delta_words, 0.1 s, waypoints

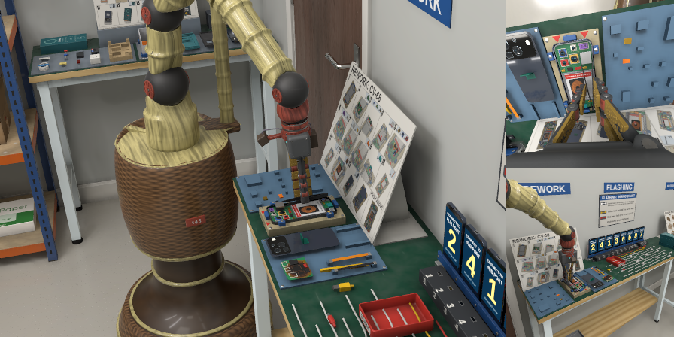R 63 923 1559, 7 100 1, -11 0 99, 14. Base. Camera 1782, -3 48 88, 100 7 0

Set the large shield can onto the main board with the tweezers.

R down 2 tipaway 0 close 3 B500499500
